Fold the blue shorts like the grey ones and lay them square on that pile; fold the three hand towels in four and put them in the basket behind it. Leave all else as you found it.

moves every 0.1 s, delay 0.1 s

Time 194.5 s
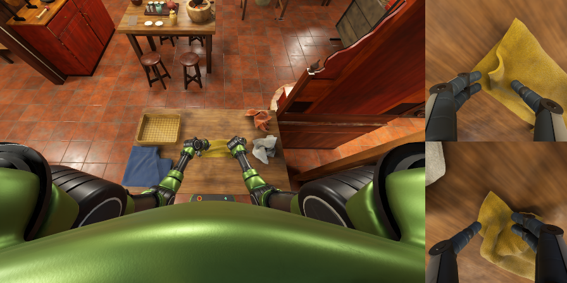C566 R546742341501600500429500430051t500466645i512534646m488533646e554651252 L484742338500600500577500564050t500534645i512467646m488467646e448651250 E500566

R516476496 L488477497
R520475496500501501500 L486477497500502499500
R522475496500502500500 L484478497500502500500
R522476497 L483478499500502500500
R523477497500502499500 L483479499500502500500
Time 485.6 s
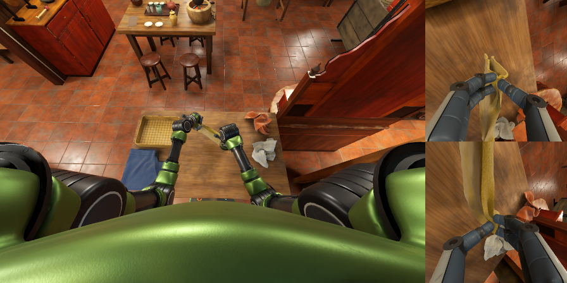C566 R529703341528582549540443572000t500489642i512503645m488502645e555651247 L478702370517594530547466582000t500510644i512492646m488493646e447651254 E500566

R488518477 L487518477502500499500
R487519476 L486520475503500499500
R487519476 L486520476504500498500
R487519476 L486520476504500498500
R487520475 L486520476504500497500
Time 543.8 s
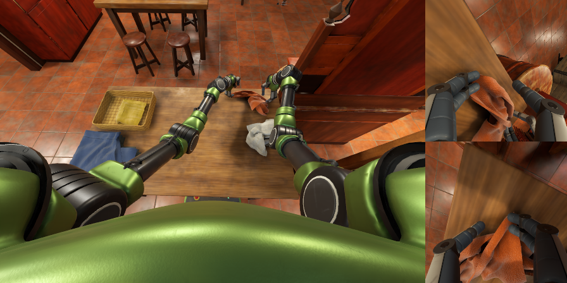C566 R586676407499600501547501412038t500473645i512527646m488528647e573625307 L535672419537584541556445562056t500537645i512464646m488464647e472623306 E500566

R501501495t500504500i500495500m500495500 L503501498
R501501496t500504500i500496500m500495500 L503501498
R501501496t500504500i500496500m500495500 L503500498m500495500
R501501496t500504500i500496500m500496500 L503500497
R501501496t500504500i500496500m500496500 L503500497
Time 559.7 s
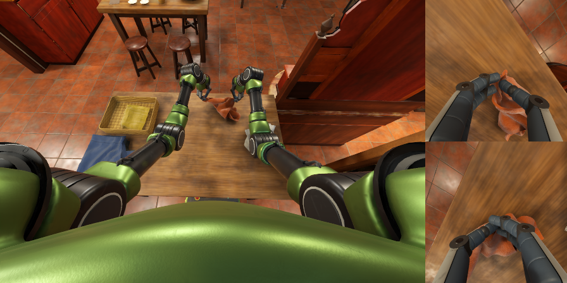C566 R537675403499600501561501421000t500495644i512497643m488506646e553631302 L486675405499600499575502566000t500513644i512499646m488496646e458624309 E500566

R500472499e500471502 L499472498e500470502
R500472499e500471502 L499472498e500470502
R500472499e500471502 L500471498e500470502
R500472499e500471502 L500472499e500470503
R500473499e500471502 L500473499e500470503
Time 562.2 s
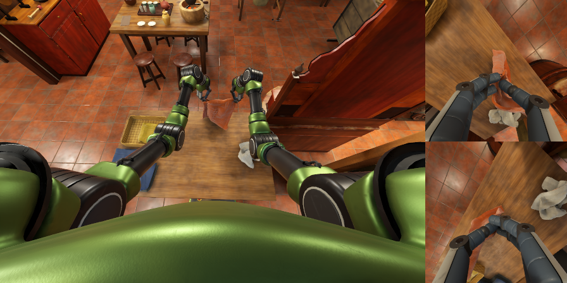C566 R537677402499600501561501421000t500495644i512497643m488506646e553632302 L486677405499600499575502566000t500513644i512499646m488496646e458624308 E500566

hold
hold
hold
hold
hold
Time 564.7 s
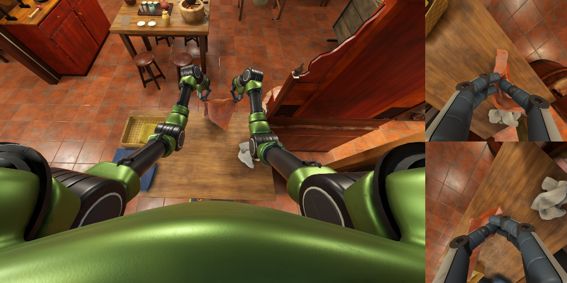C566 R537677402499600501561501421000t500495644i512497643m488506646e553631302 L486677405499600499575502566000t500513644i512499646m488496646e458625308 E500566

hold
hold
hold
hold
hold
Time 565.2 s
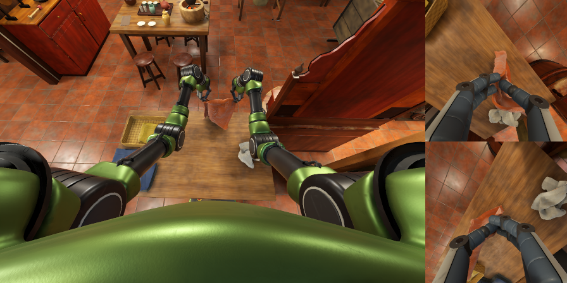C566 R537677402499600501561501421000t500495644i512497643m488506646e553631302 L486677405499600499575502566000t500513644i512499646m488496646e458625308 E500566

hold
R500495495501499500500 L500494499
R500490491 L500490498502499499500
R500483486502498499500 L499482498503499499500
R500478482503497498500 L499478497504498498500
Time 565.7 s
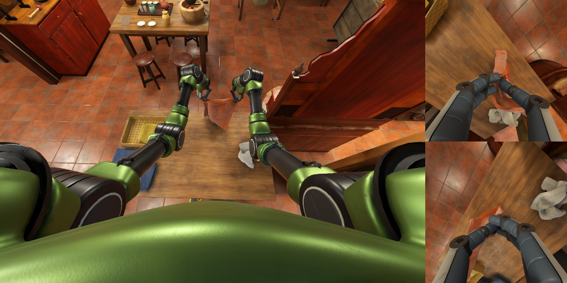C566 R537675401499600502562502422000t500495644i512497643m488506646e553633300 L487675405499600500575501566000t500513644i512499646m488496646e458625307 E500566

R500475479504497498500 L499474497504498498500t500470482
R500474478504496498500 L499473498504498498500
R500474477503497499500 L500473498505498498500
R499475477503496498500 L500475499505497498500
R498476476504496497500 L501476499504496497500m500524485
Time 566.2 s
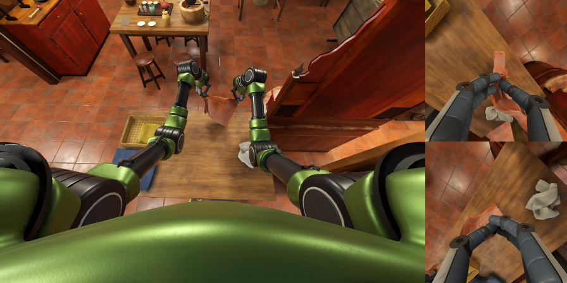C566 R537666394501600507565504424000t500495644i512497643m488506646e553637294 L486666405501600505573495568000t500513644i512499646m488497646e457627306 E500566

R497477475505494495500 L502477501504496496500
R496479473505494494500 L503478501504495495500
R496480472506493493500 L503479502504495495500
R495481472506493492500 L503480502504495495500
R495482472506493492500 L503481502504495495500
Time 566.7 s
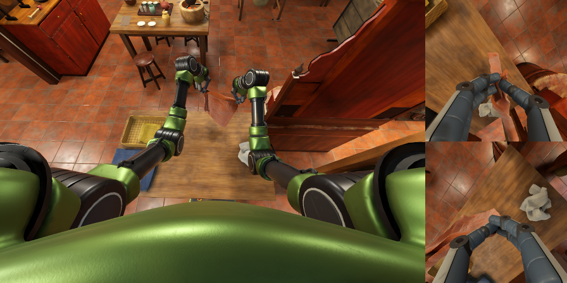C566 R536657384507599514571505430000t500495644i512497643m488506646e552641287 L487657405506599512569487572000t500513644i512499646m488497646e457628304 E500566

R495484476505494494500 L503484502504496495500
R497488481503496495500 L502487501503497496500
R498492488502498497500
L501496500501499499500
hold
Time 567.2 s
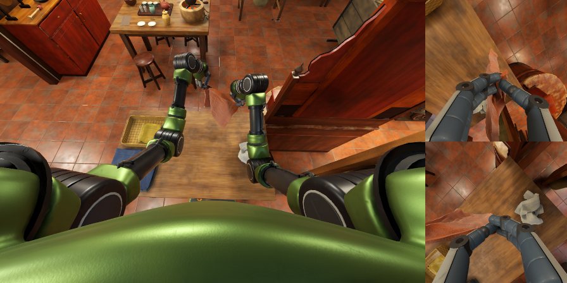C566 R535651376514597522577503436000t500495644i512497643m488506646e551644280 L489651407512598517564480574000t500513644i512499646m488497646e457629304 E500566

L500499499
hold
hold
hold
hold
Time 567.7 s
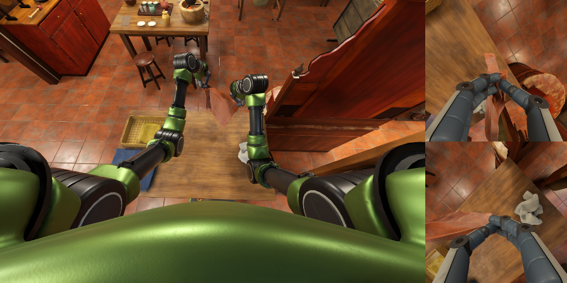C566 R535651376515597522577503436000t500495644i512497643m488506646e551644280 L489651407512598517563480575000t500513644i512499646m488497646e456629303 E500566

R501499498
hold
hold
hold
hold
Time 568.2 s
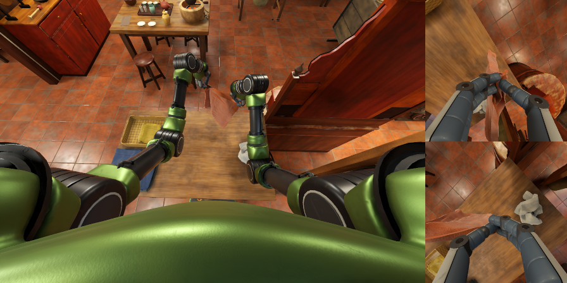C566 R535651375515597522577503436000t500495644i512497643m488506646e551644280 L489651407512598517563480575000t500513644i512499646m488497646e457629304 E500566

hold
hold
hold
hold
hold
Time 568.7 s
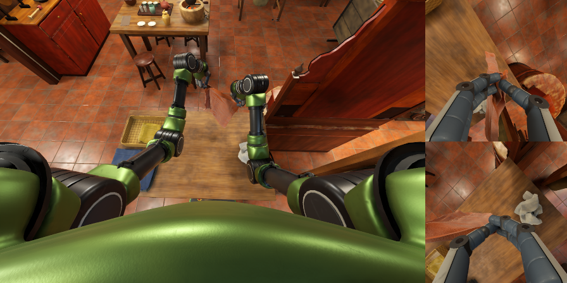C566 R535651375515597522577503436000t500495644i512497643m488506646e551644280 L489651407512598517563480575000t500513644i512499646m488497646e457629304 E500566

hold
hold
hold
hold
hold
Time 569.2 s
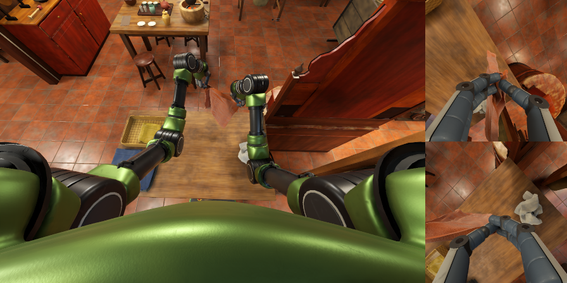C566 R535651375515597522577503436000t500495644i512497643m488506646e551644280 L489651407512598517563480575000t500513644i512499646m488497646e457629304 E500566

R500500499
R501501498 L499501499
R501503497500499500500 L497503500
R502505496 L496504500
R502505495 L495505500
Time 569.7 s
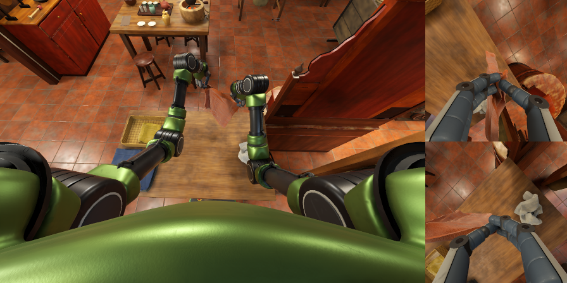C566 R536652375514597522577503436000t500495644i512497643m488506646e551644279 L488652407512598517563480575000t500513644i512499646m488497646e456629303 E500566

R503505495 L495505500
R503505495 L495505501
R503505495 L495505501
R500499499 L500499499
hold
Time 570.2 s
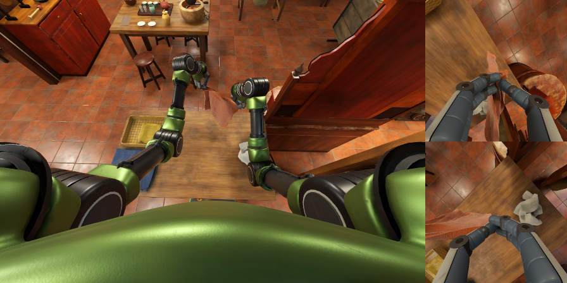C566 R537654374514597522577503436000t500495644i512496643m488506646e552645277 L487654408512598517564480574000t500513644i512499646m488497646e456629303 E500566

hold
hold
L499498499
hold
hold
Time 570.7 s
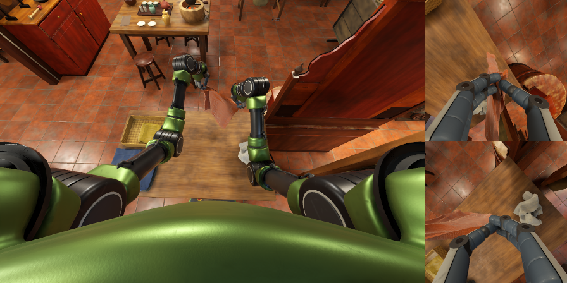C566 R536653374514597522577503436000t500495644i512496643m488506646e552645278 L487654407512598517563480575000t500513644i512499646m488497646e456629303 E500566

hold
hold
hold
hold
L500504499501499500500
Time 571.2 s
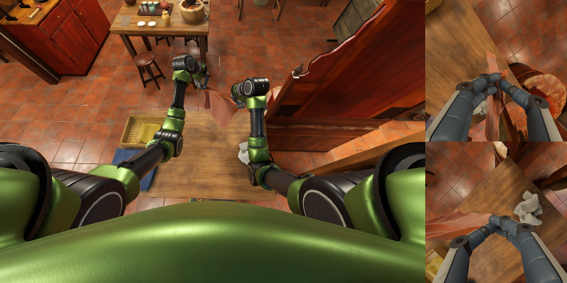C566 R536653374514597522577503436000t500495644i512496643m488506646e552645278 L487653407512598517563480575000t500513644i512499646m488497646e456629303 E500566

R500498498 L500510498
L501515497502499499500
R499498498 L501516496
R499498499 L502516496502500499500
R499497499 L502517496
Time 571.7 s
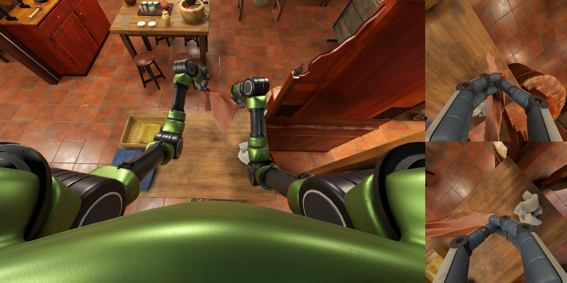C566 R536653374514597522577503436000t500495644i512496643m488506646e552645278 L487658407512597519563478575000t500513644i512499646m488497646e455632300 E500566

L502517497502500499500
L502516497
R499498498 L501511497
hold
hold
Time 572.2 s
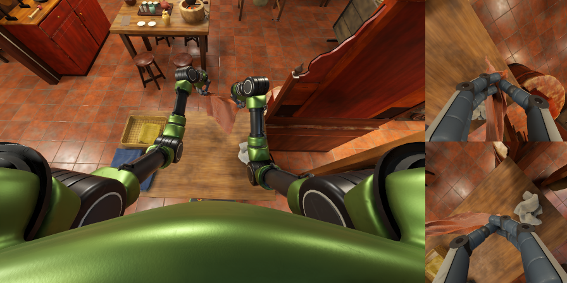C566 R536653374514597522577503436000t500495644i512496643m488506646e551645278 L488664406513597520562476574000t500513644i512499646m488497646e455633298 E500566

hold
hold
hold
hold
hold
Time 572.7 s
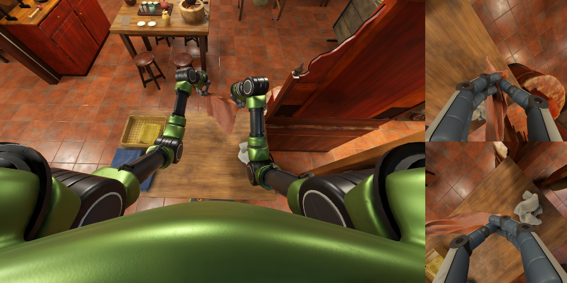C566 R536653374514597522577503436000t500495644i512496643m488506646e551645278 L488665406513597520562476574000t500513644i512499646m488497646e455633298 E500566

hold
hold
hold
hold
hold
hold
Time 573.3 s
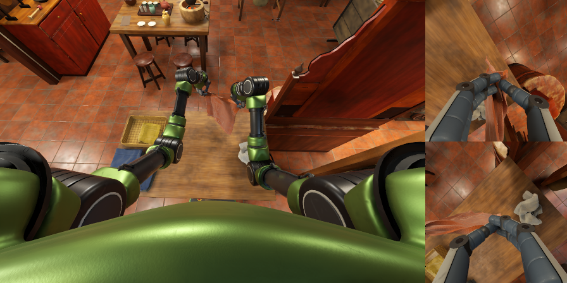C566 R536653374514597522577503436000t500495644i512496643m488506646e551645278 L488665406513597520562476574000t500513644i512499646m488497646e455633298 E500566

hold
R497504495 L497504495500499499500
R494509490499499500500 L494509491
R489516483499498499500 L489517484500498499500
R485521477499497499500 L486522479500498499500
R482525473499496499500 L483526476
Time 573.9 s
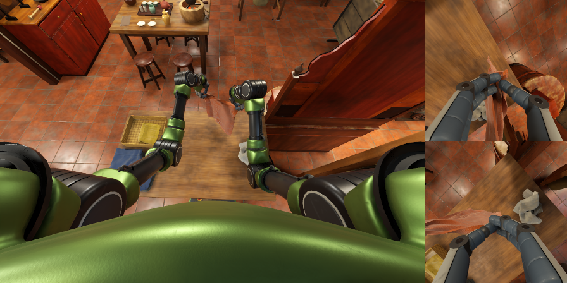C566 R533657370515597521578502438000t500495644i512496643m488506646e551646273 L486669402514597520561475575000t500513644i512499646m488497646e454637293 E500566

R481526472499496499500 L482526474500498499500
R481526472499496499500 L482526474
R481525472500495499500 L482525474501499499500
R481525472500495499500 L482525474502500499500
R482525471499495499500 L481524474502500498500
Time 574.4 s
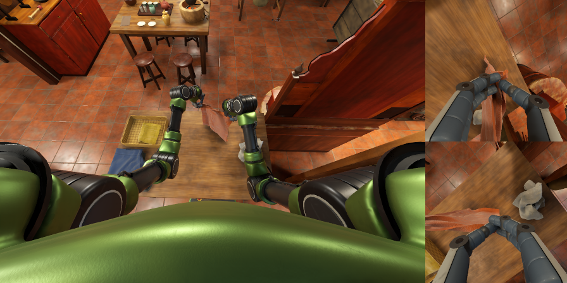C566 R525668360515597521582500443000t500495644i512496643m488506646e552650261 L479680392515597521559474576000t500513644i512499646m488497646e450643282 E500566

R481525471499495499500 L482524474502500498500
R481525471499495499500 L482524473502500498500
R481525472499495499500 L482525474502500499500
R481525471499495499500 L482525474502500499500
R481525471499495499500 L481525474502500499500
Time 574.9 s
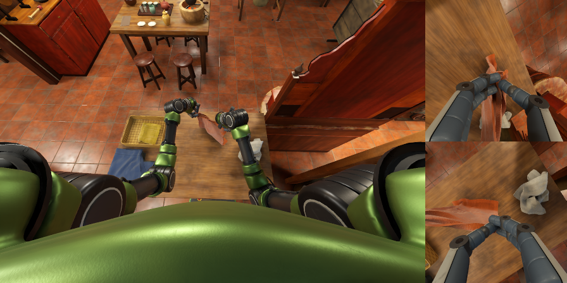C566 R517678348515597521586498448000t500495644i512496643m488506646e554651251 L471691382518595524559470575000t500513644i512499646m488497646e447648269 E500566

R481525471499496499500 L482524474502500499500
R482525471499496499500 L482524474502499499500
R482525471499495499500 L482524474502499499500
R482525472500495500500 L482525474502500499500
R481526472499495500500 L482525475502500499500
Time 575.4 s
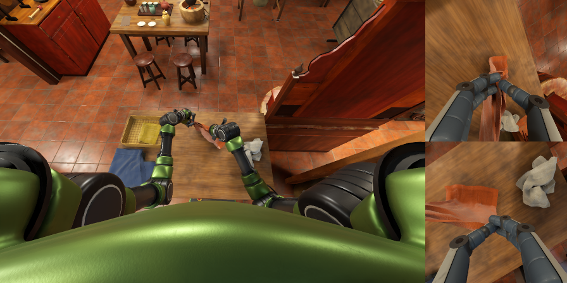C566 R510689337516597521589496454000t500495644i512496643m488506646e557651243 L464701372519594527558467575000t500513644i512499646m488497646e446650257 E500566

R481526472499495499500 L483524476502500499500
R482527472499494499500 L483524476502500499500
R482527472499494499500 L483524477502500499500
R482528472499494499500 L484525477
R482527472499494499500 L484524477502500500500
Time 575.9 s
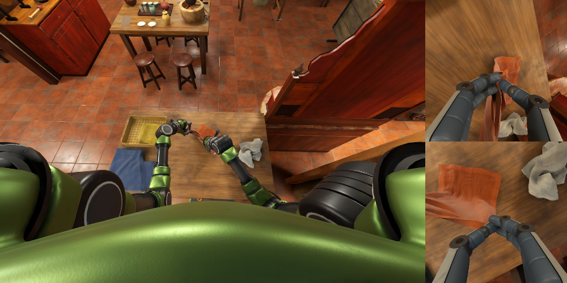C566 R503699328515597521591494460000t500495644i512496643m488506646e560651239 L458710363521593529558464574000t500513644i512499646m488497646e445651250 E500566

R483528472499494499500 L484524477
R483528473499494499500 L484524478502499499500
R482528473498493499500 L484525478
R482528473498493499500 L485524479502500499500
R482528472498493499500 L485524479
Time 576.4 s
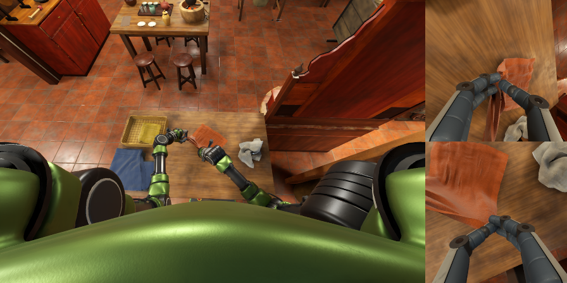C566 R495710317516596521594492468000t500495643i512496643m488506646e563651238 L452720354522593531557462573000t500513644i512499646m488497646e446651243 E500566

R483528472499494499500 L484524478502500500500
R483528472499494499500 L484524478
R483528472499493499500 L484523479502499499500
R483528472498493499500 L484523479
R482528472498494499500 L484521479
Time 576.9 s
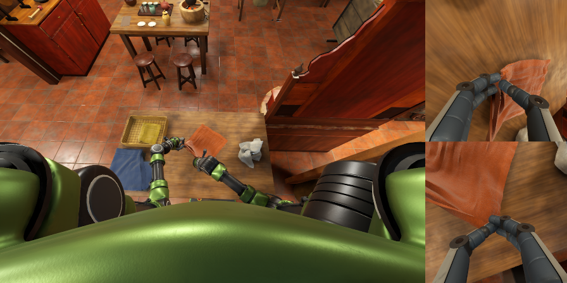C566 R487723306515596522597490478000t500495643i512496643m488506646e564651240 L445731344523592533556460572000t500513644i512499646m488497646e448651239 E500566

R482528472498494499500 L484519479501500500500
R482528472499495499500 L484517480
R483527472499495499500 L484514480
R482527471499495499500 L484513480
R483526472498495499500 L485511481
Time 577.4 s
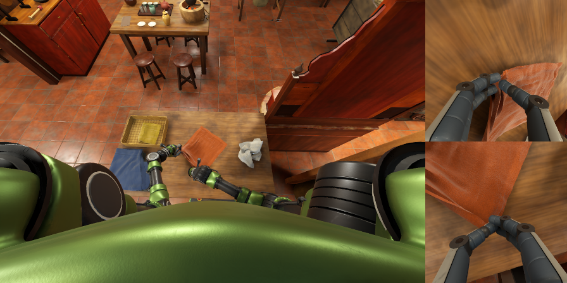C566 R480733296516596522598488484000t500495643i512496643m488506646e562651242 L439738336524591533556459572000t500513644i512499646m488497646e449651238 E500566

R486523475498496500500 L487510484
R489519480499497500500 L489507488
R494512486499498500500 L493504493
hold
hold
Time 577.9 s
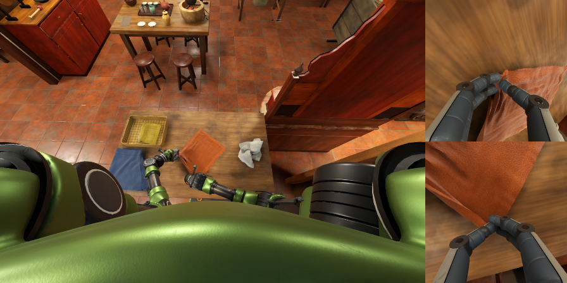C566 R475741289515596522599487489000t500495643i512496643m488505646e558651245 L435742330524591533556459572000t500513644i512499646m488497646e451651237 E500566

hold
hold
R501500498499499500500t500524484i500486491m500480488 L498498501500500501500t500474485i500520487m500519488
Rt500504495i500506499m500498496 L497498500499500502500t500492495i500500496m500501496
R500501497498498500500t500480501i500527503m500520500 L497498499498500502500t500513501i500476501m500479501
Rt500474502i500532503m500527501 L497498499498500502500t500522502i500473501m500474501
